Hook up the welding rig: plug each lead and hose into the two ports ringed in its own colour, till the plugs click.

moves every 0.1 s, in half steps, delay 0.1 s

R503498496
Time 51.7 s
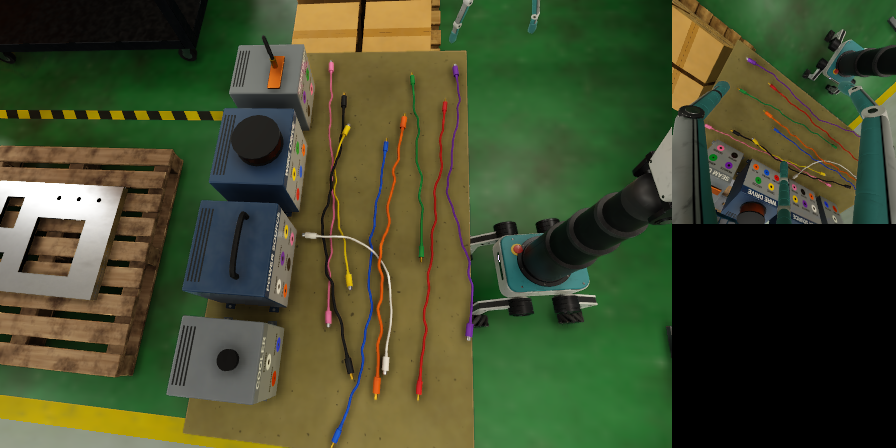C570 R564677433500600500503500400175t500404700i583548700m417548700e632631482

R497500493t500506500i495497500m505497500
R490506488t500512500i490494500m510494500
R481512482t500512500i490494500m510494500
R472518474t500511500i491495500m509495500e480490496
R471520472t500511500i490495500m510495500e478490496
R472518474t500511500i490495500m510495500e478494496
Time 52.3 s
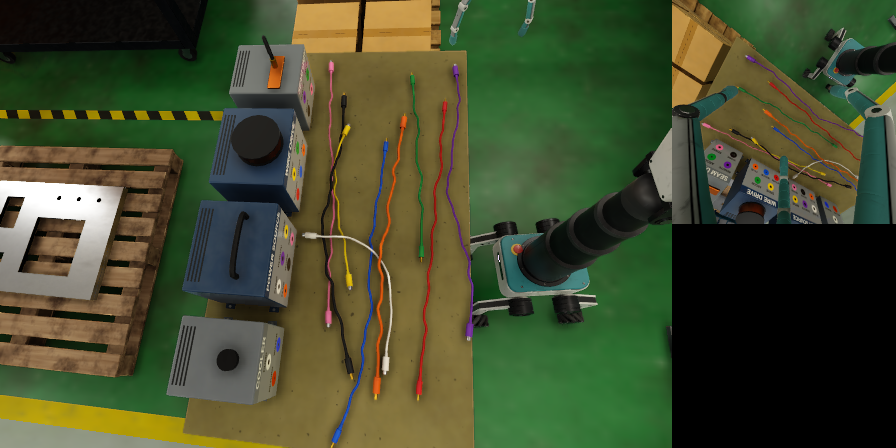C570 R560680430501600500503500400145t500422700i569540700m431540700e628628481

R479514480t500511500i491495500m509495500e486498497
Rt500511500i491494500m509494500
Rt500511500i491494500m509494500
Rt500511500i490494500m509494500
Rt500511500i490495500m510494500
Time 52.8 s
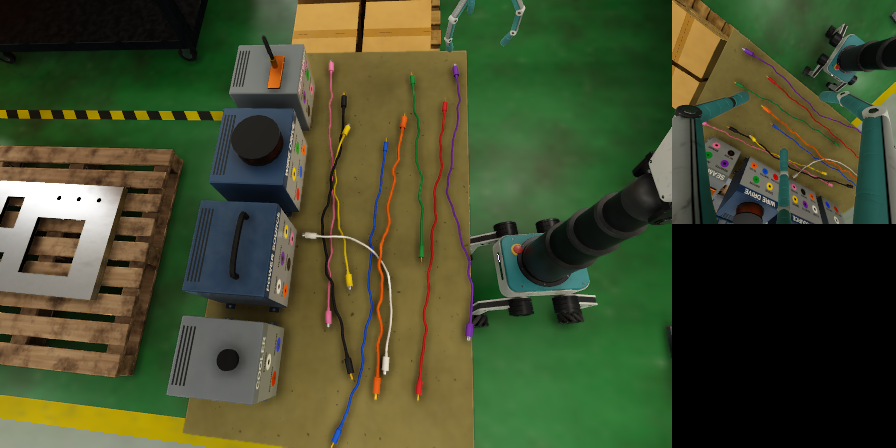C570 R557682428500600500503500400113t500438700i555532700m445532700e626626480

Rt500511500i490494500m510495500
Rt500511500i490494500m510495500
Rt500512500i490494500m510494500
R503496496t500512500i490494500m510494500
R505494495t500512500i490494500m510494500
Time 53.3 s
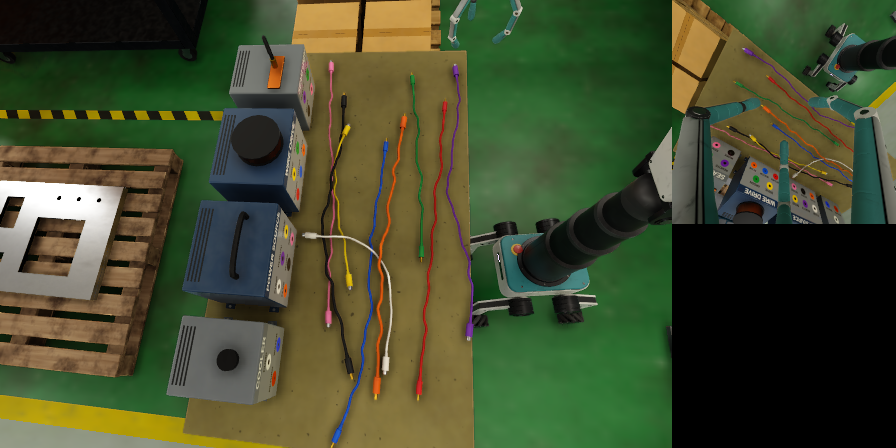C570 R557682428500600500503500400073t500459700i538522700m462522700e626626480

Rt500512500i489494500m511494500
Rt500513500i489494500m511494500
Rt500506500i489494500m511494500
Rt500506500i495497500m505497500
Ri496497500m505497500
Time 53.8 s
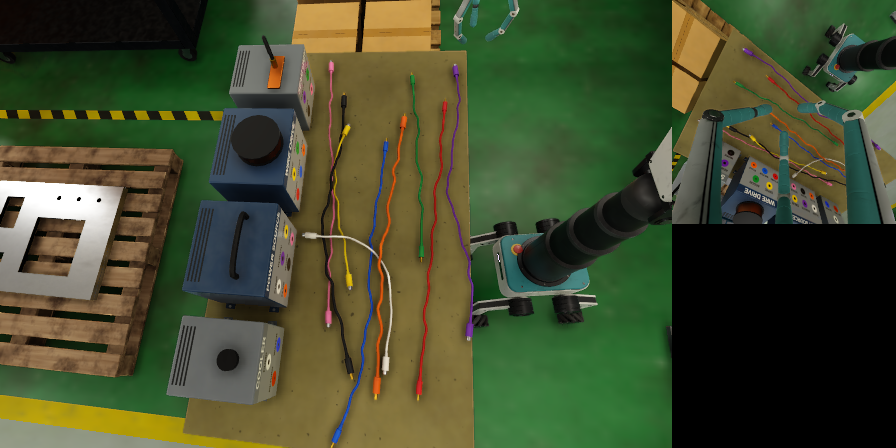C570 R557681428500600500503500400039t500474700i522513700m477513700e626626480

Rt500509498i491495497m509495497
Rt500503499i496498499m504498499
R501498494498500500500t500499500i500501500m499500500
R502500488496500499500
R501504482494500499500i503501501
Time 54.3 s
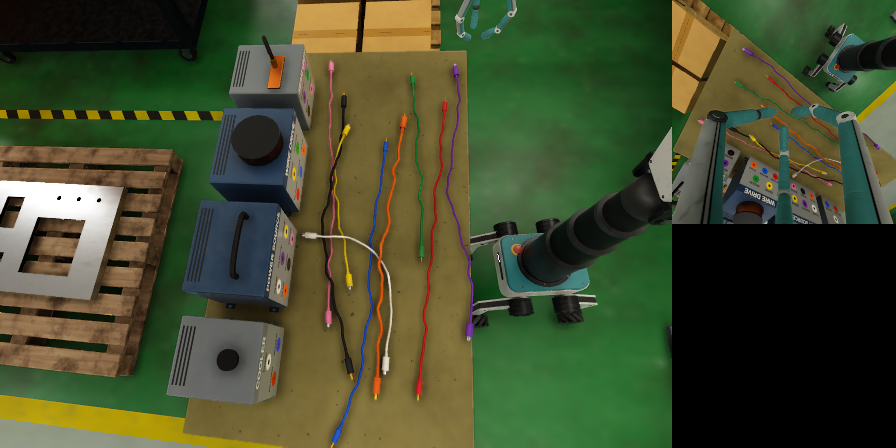C570 R557681427500600499503499400031t500478699i518511699m481511699e626626480

R501506474492500498500
R500508467488498498500
R501510462484498497500
R500512455483500495500
R502514449481500494500e494514501
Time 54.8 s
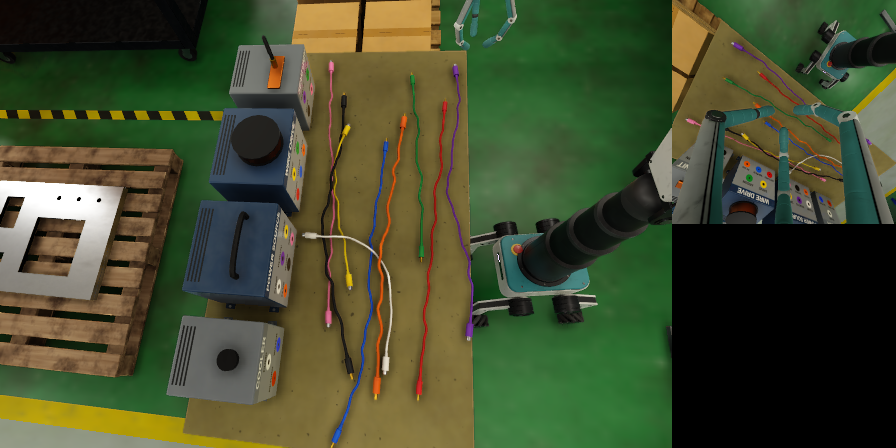C570 R557684420503600491504491401034t500477699i520511700m480511699e624626480

R501514443477500494500e492518500
R500514437475502493500e493522503
R501514431471504492500e492520500
R500514427469504490500e488518500
R499512420465506489500e490520500
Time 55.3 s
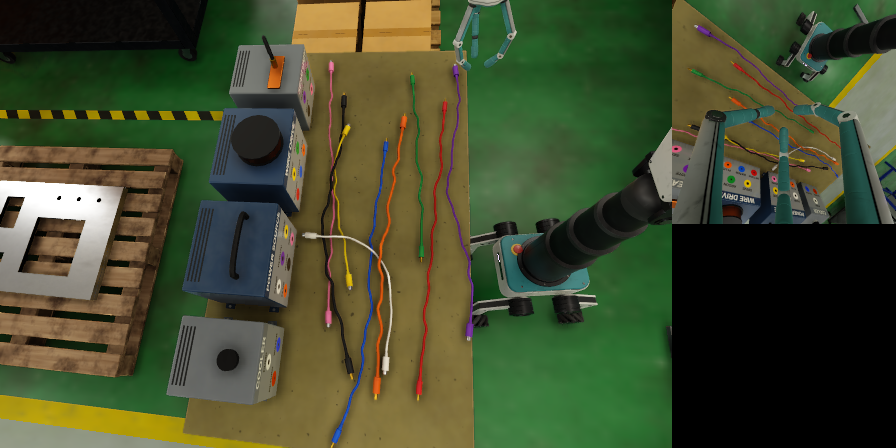C570 R557687409507597476502475403034t500477699i520511700m480511699e621628479

R497510418463508489500e490522500
R496508416462512487500e488528500
R494504413460514486500
R490502413458516484500
R484500411458520484500
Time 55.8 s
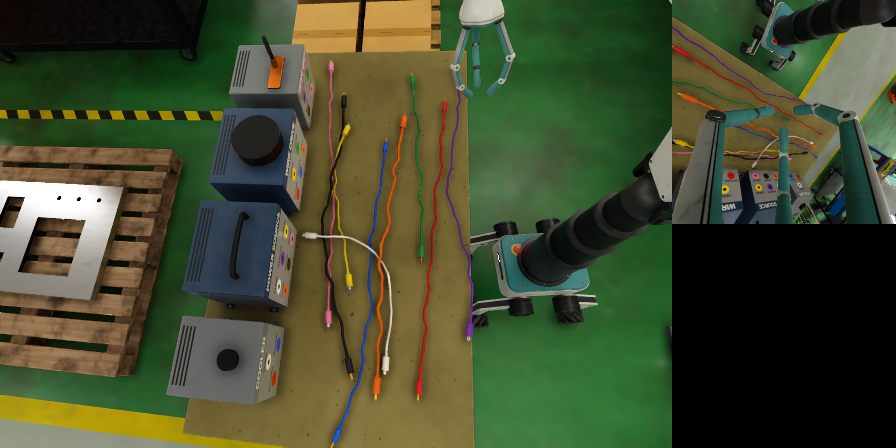C570 R556688390513586451492452413034t500477699i520511700m480511699e617632479

R480498413457524482500e490530500
R473498415457528480500e488538500
R468498423456530475500e488542500
R461498429456534473500e488542498
R451500436457538471500e491542496
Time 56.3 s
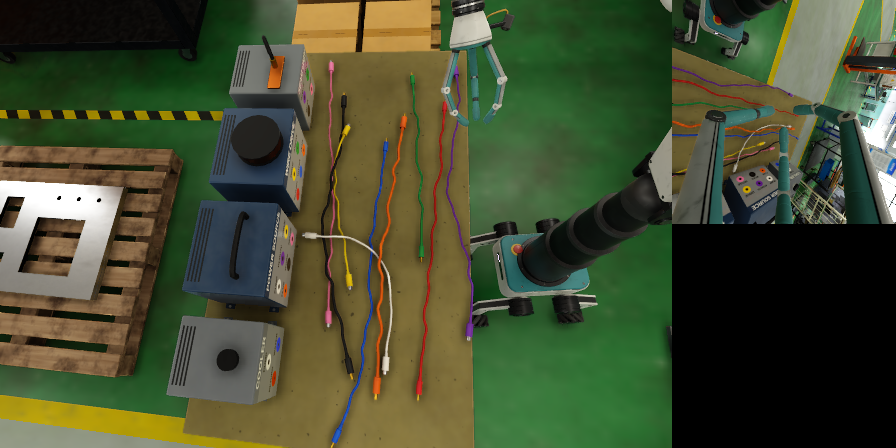C570 R551687372514566426470431434034t500477699i520511700m480511699e613638478

R444506442459542470500e494544497
R438514451461546468500e494548497
R432522462464548467500e498550498
R428530472466550465500e502550498
R427536478468548467500e501554496
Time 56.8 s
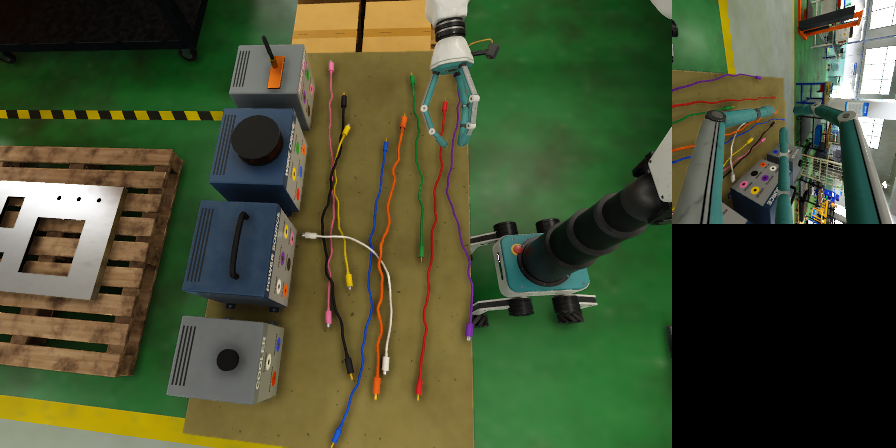C570 R537688360500541409438428468034t500477699i520511700m480511699e610647477

R430538481469546470500e505554497
R438534482472542476500e503554494
R447526480476536485500e507554495
R456516475478530496500e507556493
R463502472481524504500e508560491
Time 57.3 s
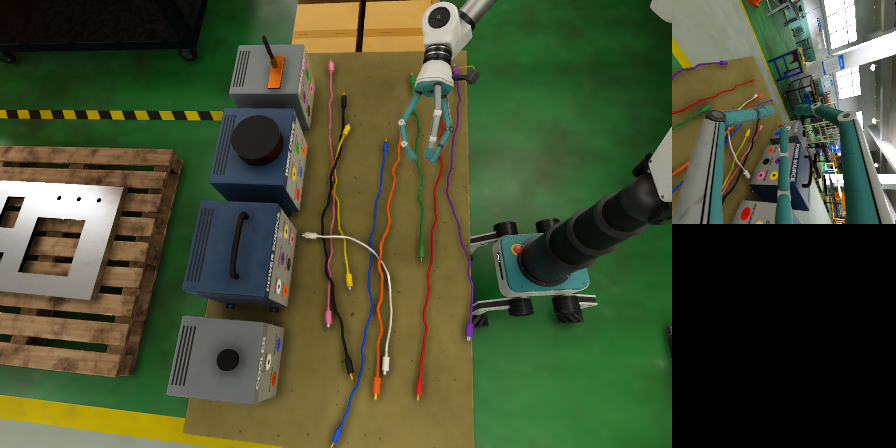C570 R522693356479523405422438502034t500477699i520511700m480511699e610658475

R469492472482522511500e512562490
R474484475483520515500e516562491
R477482481484520517500e522564490
R478482488487520516500
R478486498487522514500
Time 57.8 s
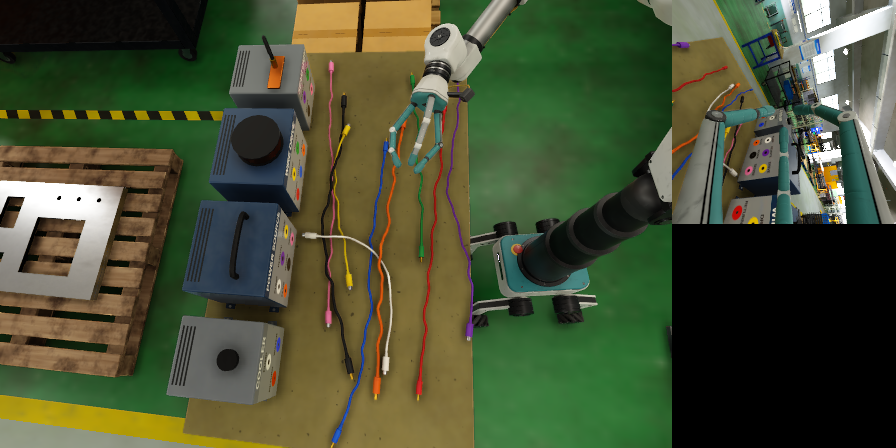C570 R514691352462508408429433523034t500477699i520511700m480511699e612671473

R478490508490524512500
R481498517492526511500
R481502527494526509500
R483508533497528507500
R482512543499528504500
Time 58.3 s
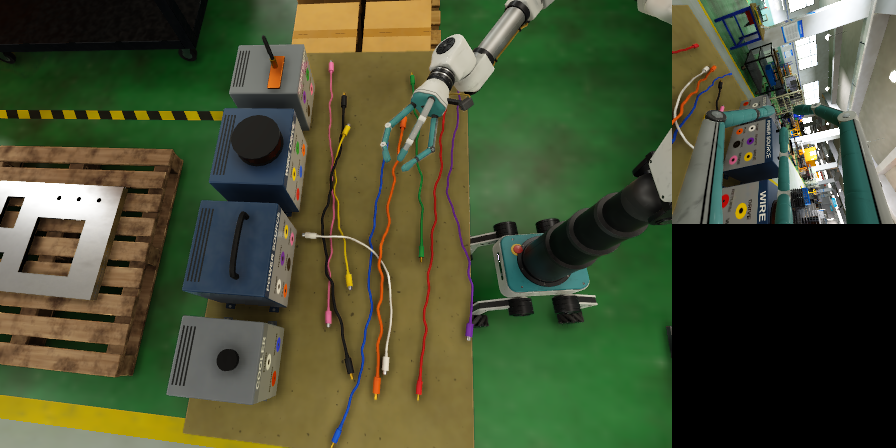C570 R509690355449500414439430537034t500477699i520511700m480511699e620683471

R482516553502530500500e556542494
R477518567505534495500e558532497
R472522580509536485500
R471524588511538476500
R475526589512536468500e544508504
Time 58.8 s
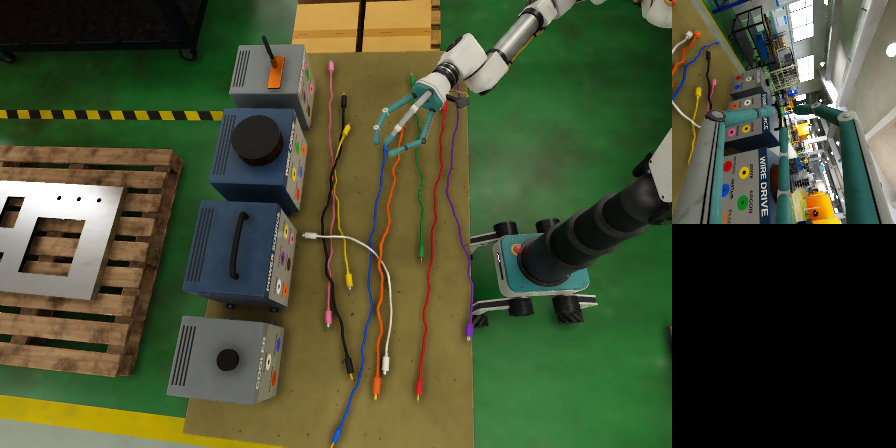C570 R502695371429506430446431548034t500477699i520511700m480511699e630689470

R484524582513532464500e534504504
R497520569511526461500e526498505
R508518556511522461500e519492508
R516518546511518461500e513488509
R523518539511514463500e511486508
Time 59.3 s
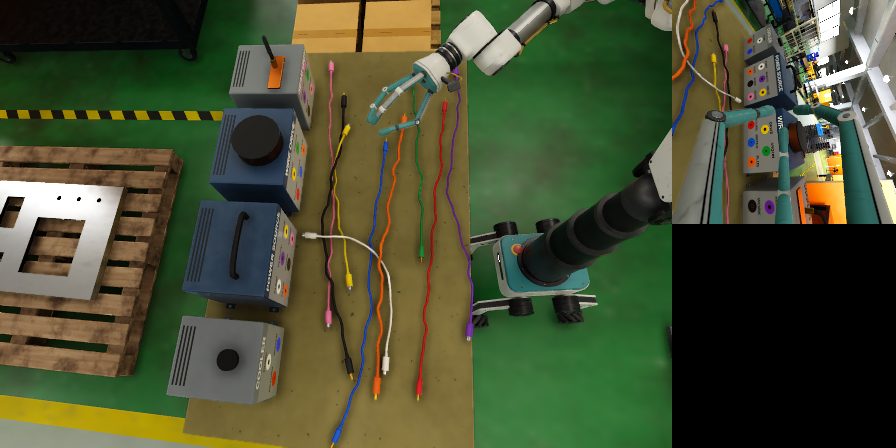C570 R499701386422529444440441554034t500477699i520511700m480511699e635690471

R530516532511510465500e508484510
R536514527510508467500e508484510
R539512522512504470500e508484512
R539510518512504472500e504486509
R540508516511502476500e506484509
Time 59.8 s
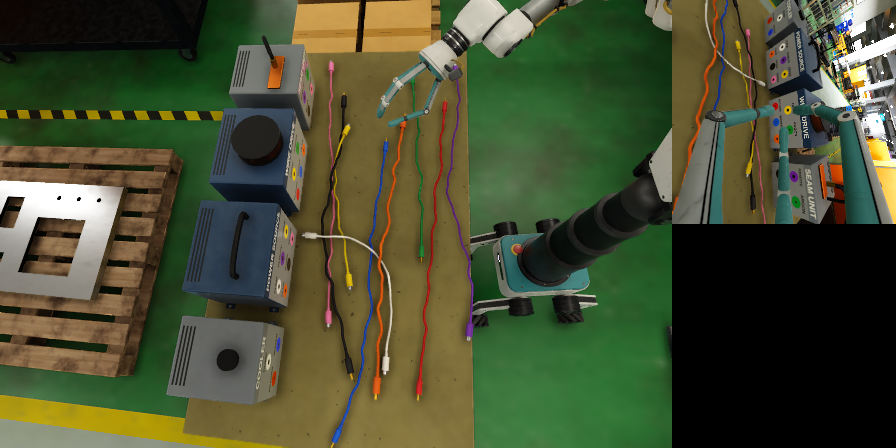C570 R506706394428550452431453554034t500477699i520511700m480511699e636688472

R540508514508502477500e507486507
R537506511508500481500e507486507
R533506506507500483500e507490507
R529504506507500485500e507490507
R526502503504500489500e504492503
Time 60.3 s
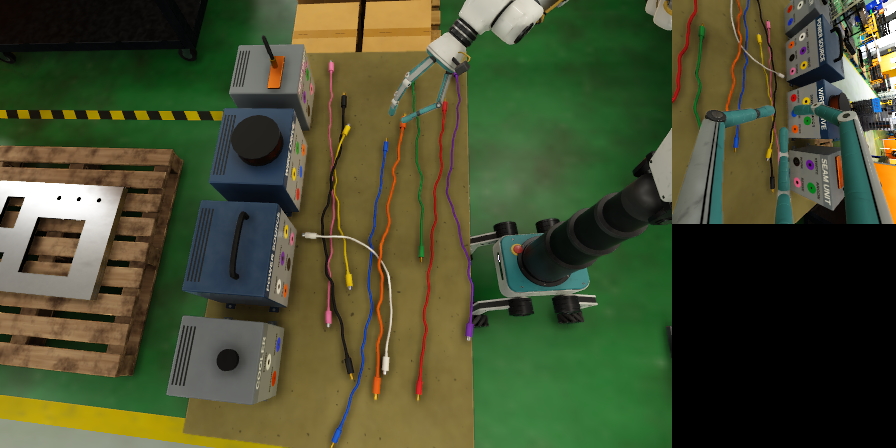C570 R514709397436563455425460552034t500477699i520511700m480511699e637686473

R520500502504498491500e506494503
R514500501
hold
hold
hold
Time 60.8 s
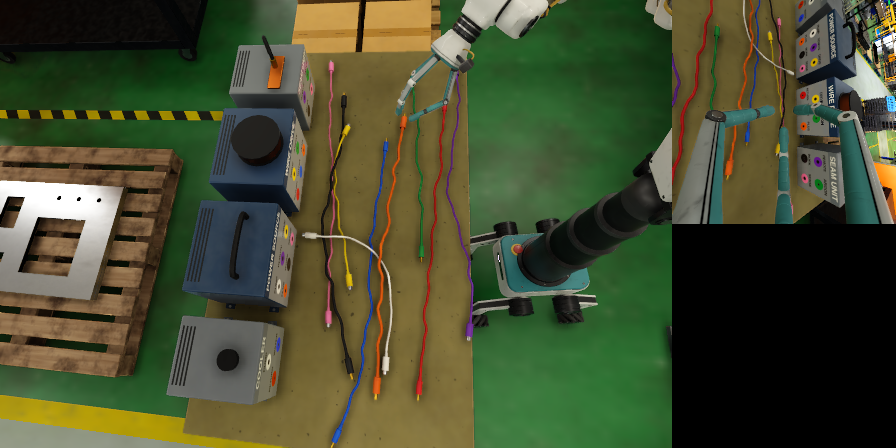C570 R517709398440567456422463551034t500477699i520511700m480511699e637686473

hold
B503504503
B510513511
B520524521
B528535530
B534544537
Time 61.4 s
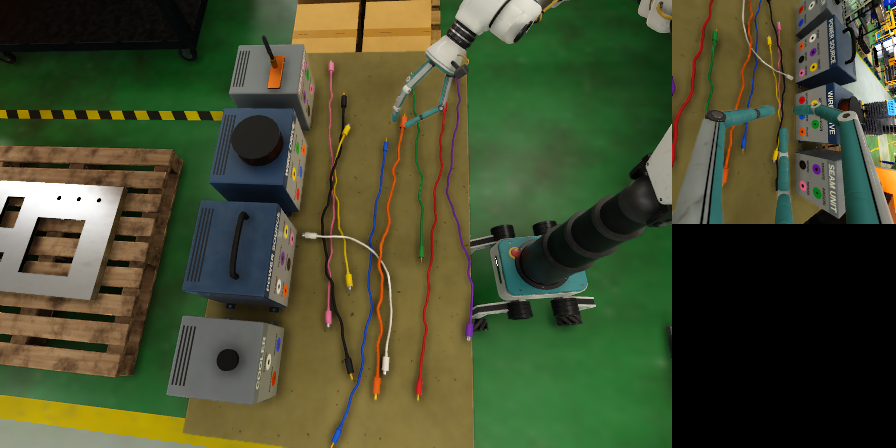C570 R510709387441566453420463548034t500477699i520511700m480511699e622686463

B537549541
B538549542
B536546541
B532540536
B526532529
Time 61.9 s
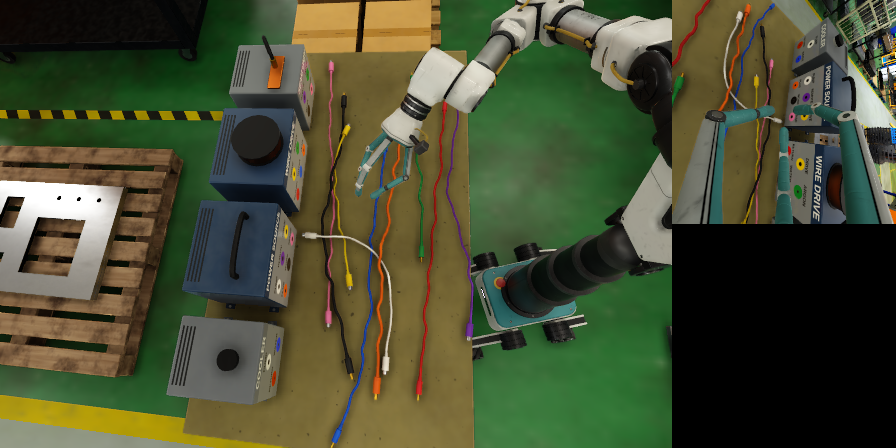C570 R487709336449567446414463535034t500477699i520511700m480511699e588686431

B518521520
B509510510
hold
hold
hold
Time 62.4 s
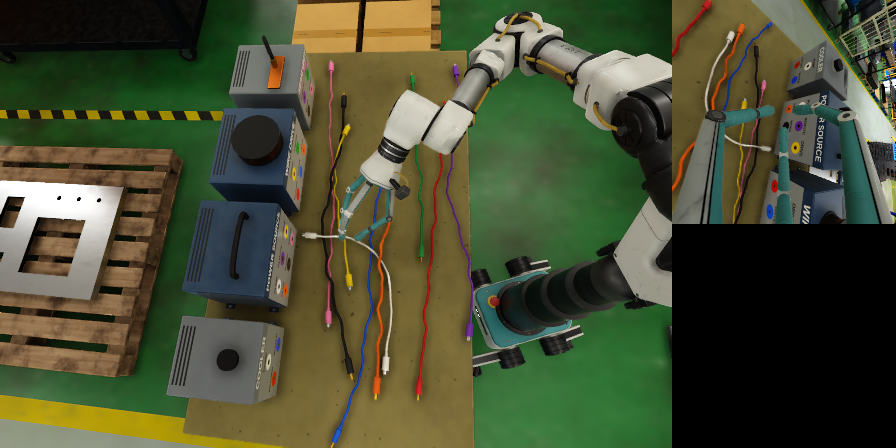C570 R481709321452567444412463531034t500477699i520511700m480511699e581685424

hold
hold
R505494489
hold
hold
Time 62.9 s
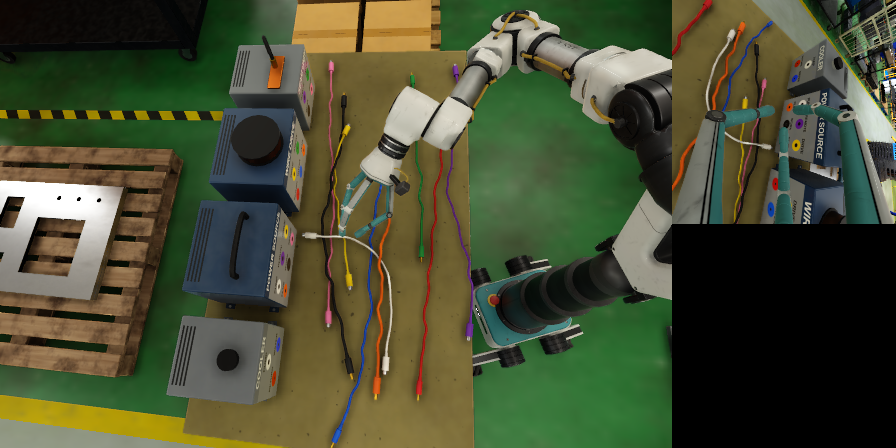C570 R481709322452567443412463531034t500477699i520511700m480511699e580686423

hold
hold
R503500499
R503512497e505510504
R502530496e505528504
R502550496e505542504
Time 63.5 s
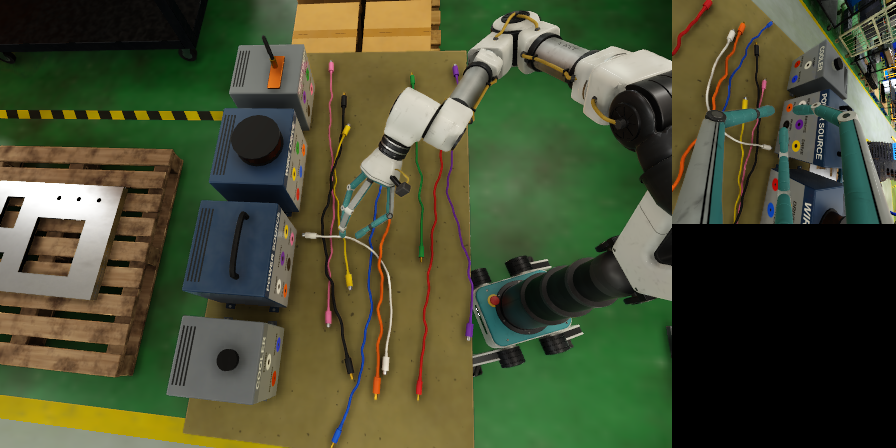C570 R481710322452567443412463531034t500477699i520511700m480511699e580687423

R501558498e505550504
R503556499e505550504
R503544499e502544505
hold
hold
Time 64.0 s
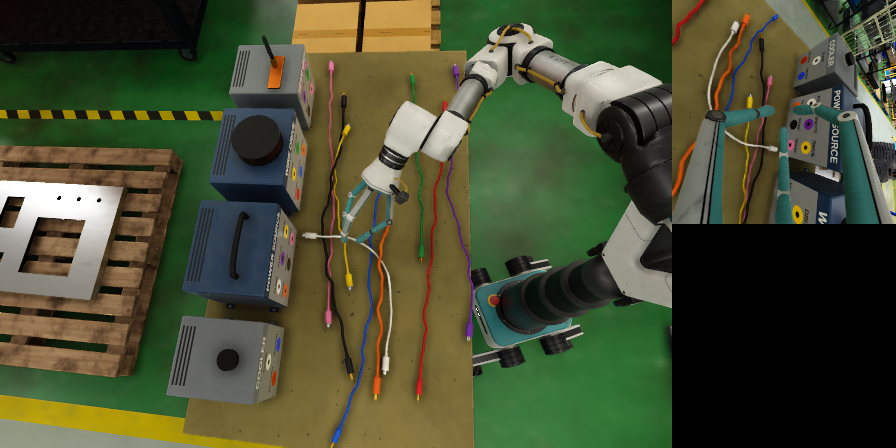C570 R481722322452567443412463531034t500477699i520511700m480511699e580697424

hold
hold
hold
hold
E491503
E468513
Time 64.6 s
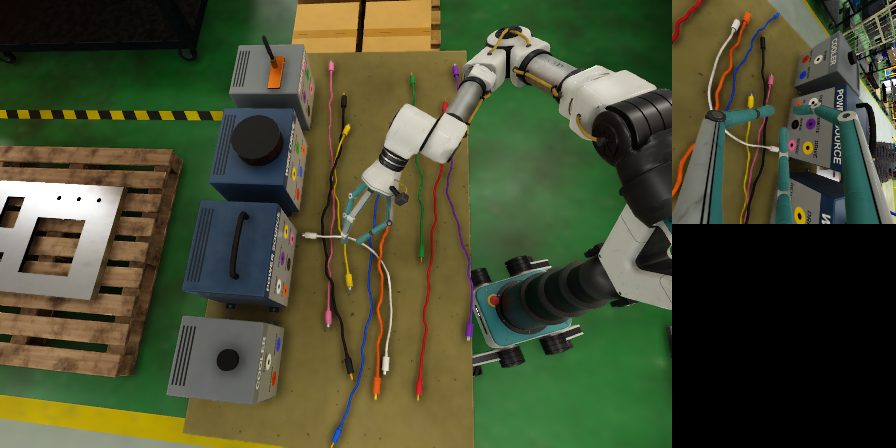C570 R481722322452567443412463531034t500477699i520511700m480511699e580697424

E436526
E408537
E398541
E411536
E441524
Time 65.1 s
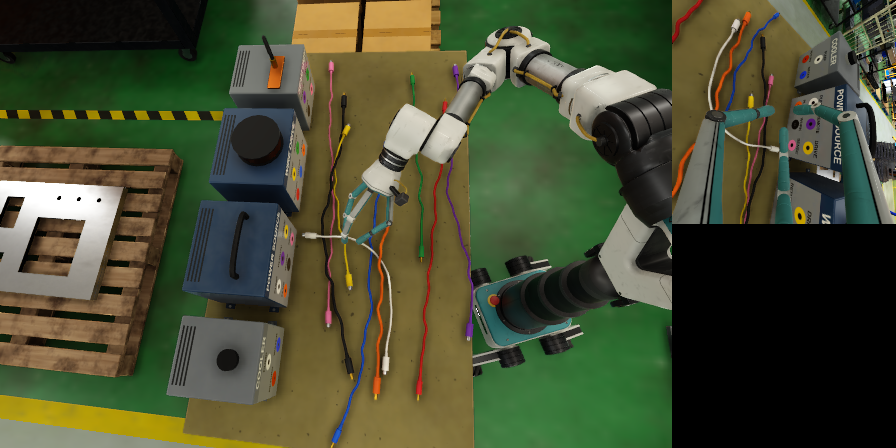C570 R481722322452567443412463531034t500477699i520511700m480511699e580697424

hold
hold
hold
hold
hold
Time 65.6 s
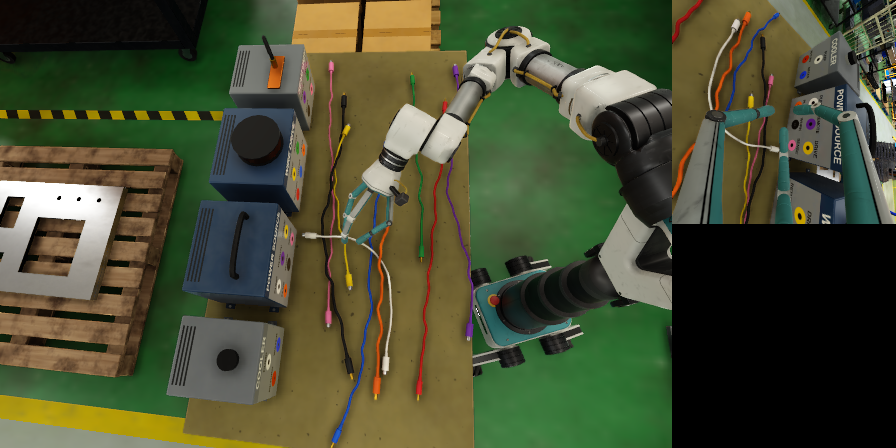C570 R481722322452567443412463531034t500477699i520511700m480511699e580697424

hold
R499506490500496500500
R494516482500490500500
R485534467500480500500
R475552454500470500500
R468566443500462500500
R464574437500458500500
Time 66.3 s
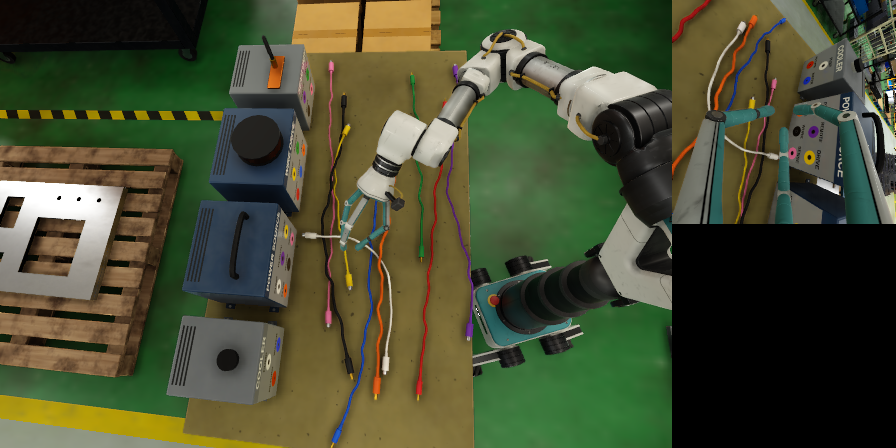C570 R478728317459567438409463521034t500477699i520511700m480511699e574699420

R461576434500456502500
R461578432500454502500
R463578429500454502500
R463578429500454500500
R465574431500456500500
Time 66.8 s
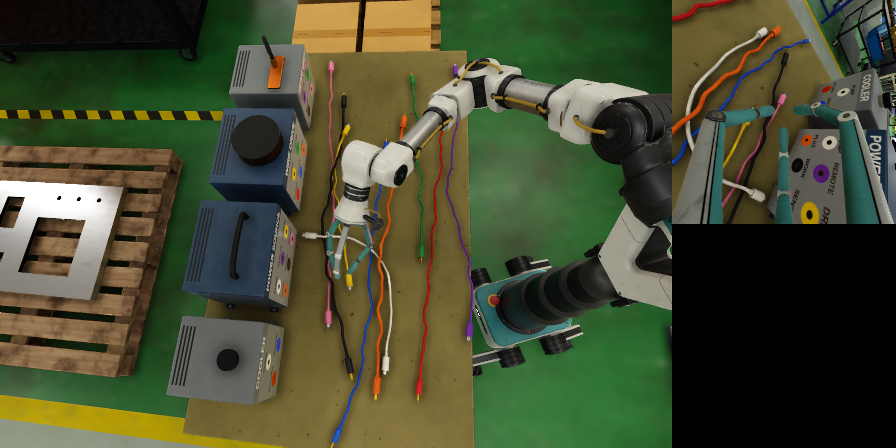C570 R471745303480567428408463492034t500477699i520511700m480511699e559709405

R468568437500460502500
R475552448500468502500
R482536464502476502500
R492520479
hold
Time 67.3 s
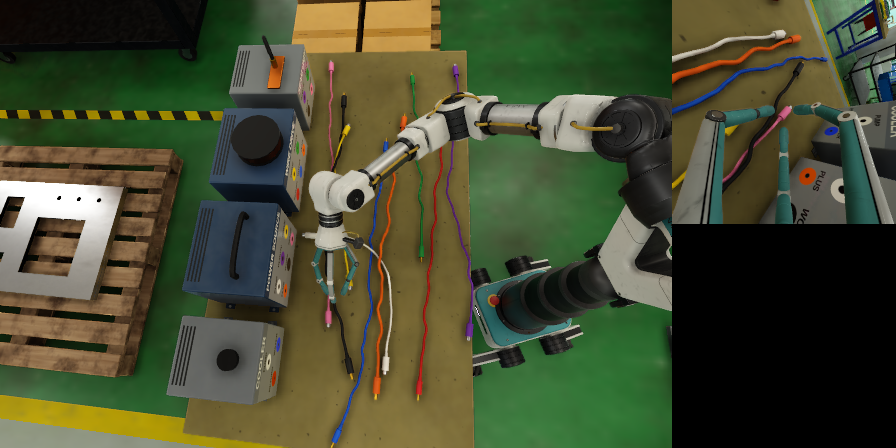C570 R466757291499567425413463468034t500477699i520511700m480511699e548713390

hold
hold
hold
R495506488496504500500
R487516475492508501500
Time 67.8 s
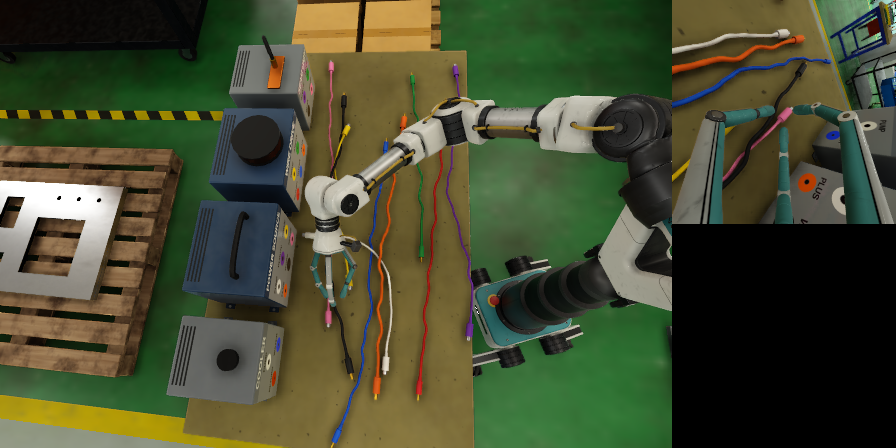C570 R466758291499567426413463468034t500477699i520511700m480511699e548713389

R478530458488514501500
R473540446486518501500
R475544452488516501500
R478542464
R476530480496506500500
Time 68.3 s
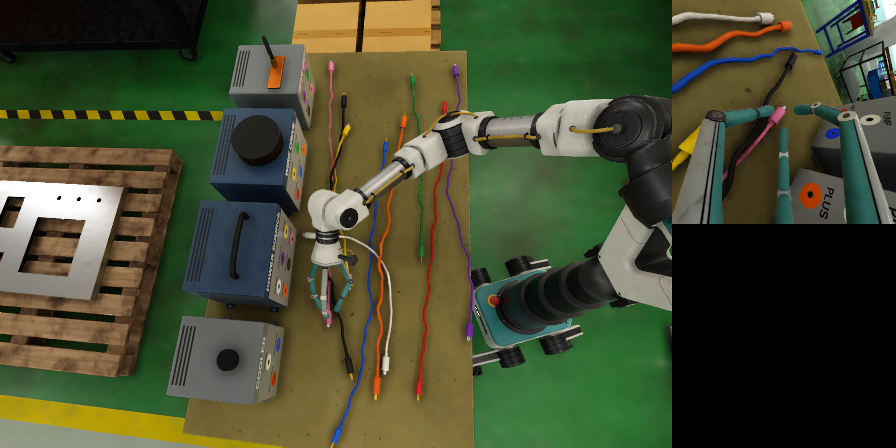C570 R460766282491561421410460480034t500477699i520511700m480511699e549719382

R475518488
R474510497
R478508498
R488510499
R496512500
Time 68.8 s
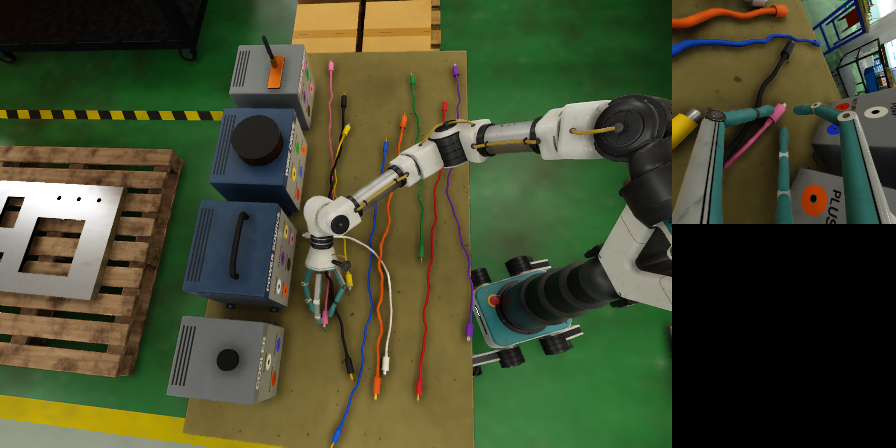C570 R455768281491560420410460481034t500476699i520511700m480511699e546719377

R504512500
R508512501
hold
hold
hold
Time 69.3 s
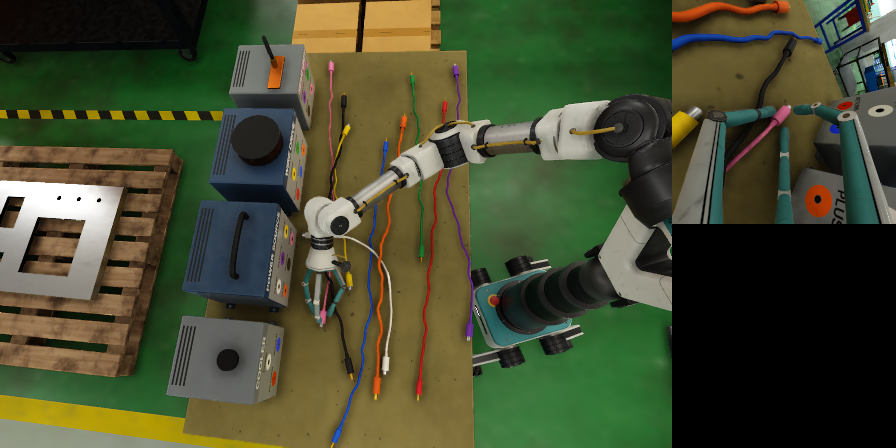C570 R456770281490560420410460481032t500479699i520511700m480512699e547720378

Rt500497501
Rt500496501
Rm499499501
R506502497
R506504497t500495502
R506508495t500503501i495498500m504497500
R506510495
R506512495t500504500m505496500
R504512496t500503500i496497500m504497500
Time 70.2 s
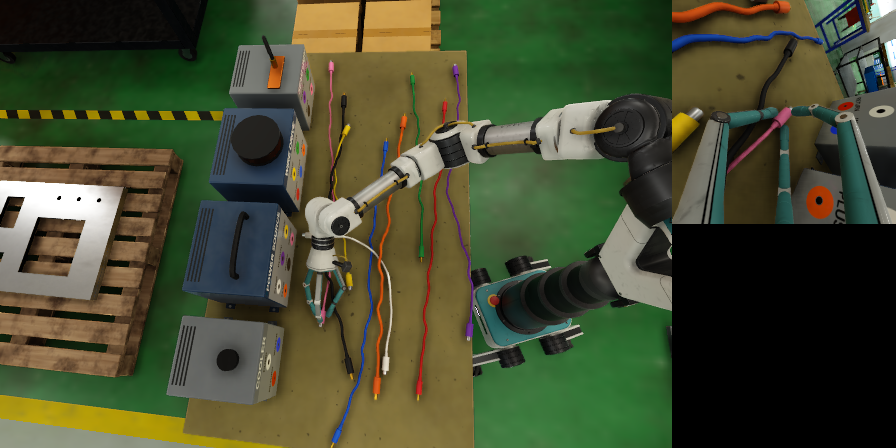C570 R456771281490560420410460481022t500484699i516509699m485510699e547720377

Rt500503499i495497498m504496498
Rt500508498i488493496m511492496
Rt500513496i482490493m518487492
R502506500498500500500t500513496i484491494m518487492
R502506500494500501500
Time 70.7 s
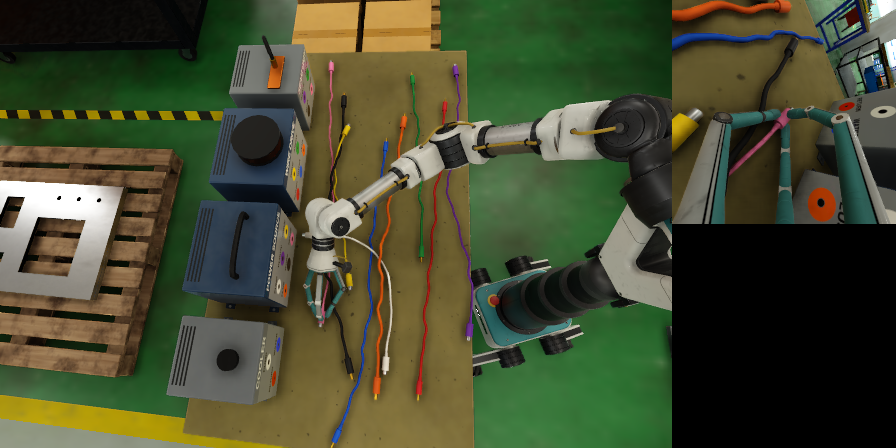C570 R456771280490559420410460481013t500488698i510506698m489510699e547720377

R504502502488500501500
R504492502488500503500
R504478502490500501500
R504456502
R502432500t500508498i492496497m511490496
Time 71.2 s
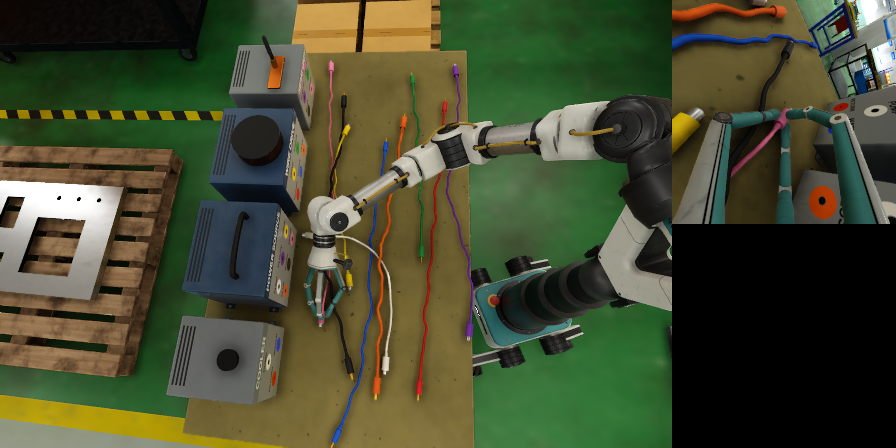C570 R456769281490553416411458484012t500488698i508505697m489510699e549721378

R504424500
R502430498
R504448498t500509497i491495497m513490495
R504468498t500510497i490495496m514490494
Rt500511496m515489493
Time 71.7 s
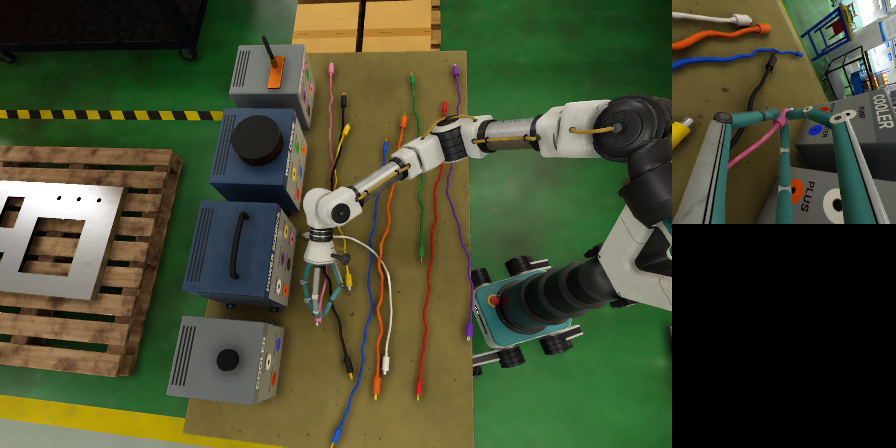C570 R456757281490553416411458484012t500487698i508504697m488509699e547719381

Ri489494496
Ri490495496m515490494
Ri489494496
Rt500512496m516489493
hold
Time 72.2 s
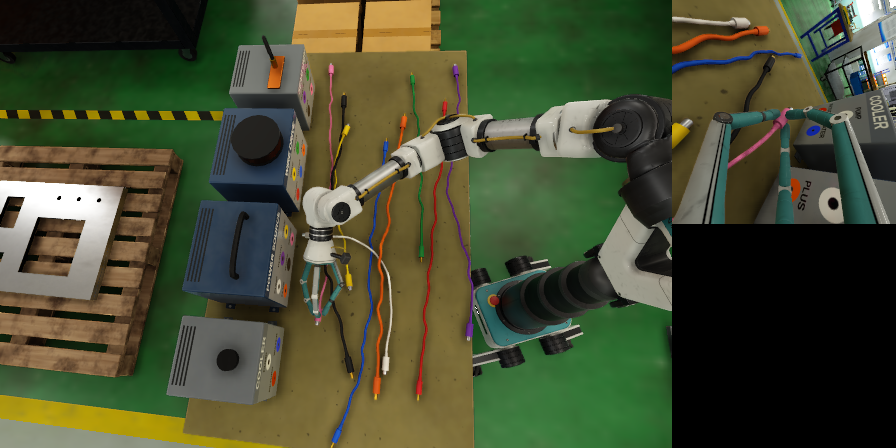C570 R456756281490553416411458484012t500487698i508504697m488509699e547718382

R502498500
R502498504500506502500
R503498512500512502500
R507498525500524500500
R508496537502532500500t500511497m515489494
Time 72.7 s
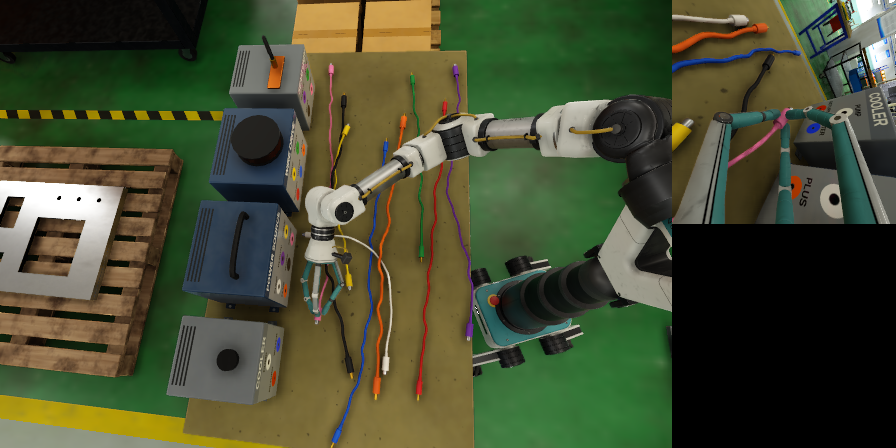C570 R456756283485553417410458490012t500487698i508504698m488509699e550719384

R511498545502542500500
R511498549502546500500
R511498549500548500500t500509497i491495496m513489494
R509496549500548500500t500508497i493496497m511490495
R509496547500550500500t500507498i494497498m509491496
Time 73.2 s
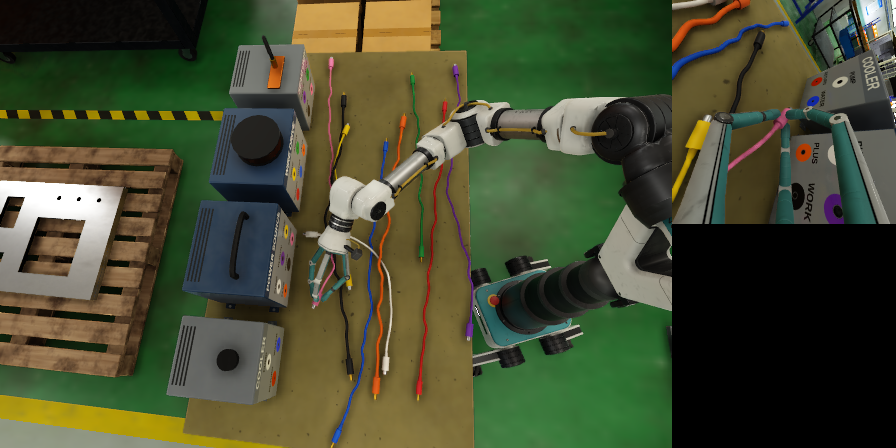C570 R456757294458554427411458520012t500487699i509504698m488509699e564723394

R509496547500550500500t500506498m509492496
R509496547500550500500t500507498
R507496548500550500500
R505496550502550500500t500506498i496498498m507493497
R505498550502550500500t500504499i498499499m506494498
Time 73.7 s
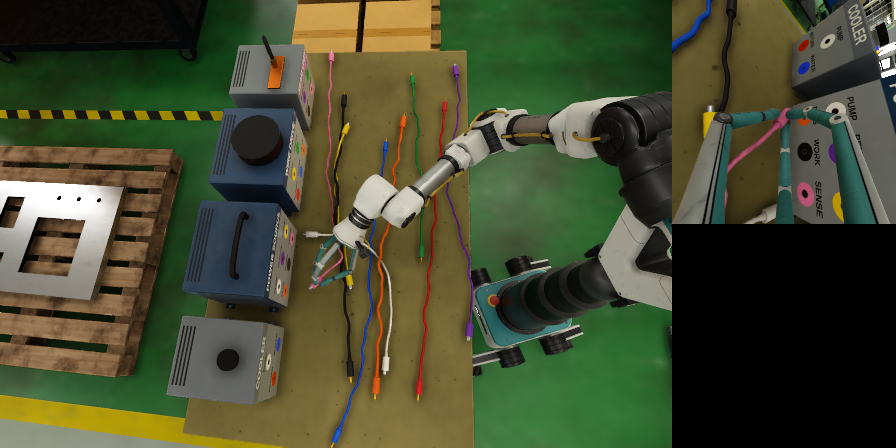C570 R455756306436555446423459549013t500487699i509505698m488509699e579733389

R505498550502552500500
R507498550502552500500t500505498i496499499m507494497
R505496548502552500500t500506498
R505496548502550500500i497499499
R503498546502550500500t500506498i496498498m508493496
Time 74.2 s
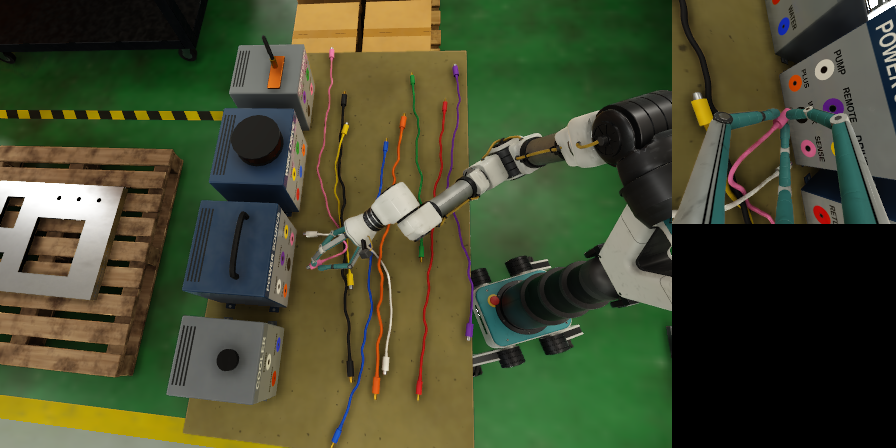C570 R455756317422556472445459572013t500486699i509505698m488509699e590744373

R503498546500550500500t500507498i495497498m509493496
R503502546500550500500
R501506546500550500500t500509497i493496498m511492496e514522414
R494512541502544500500
R483516534502536500500
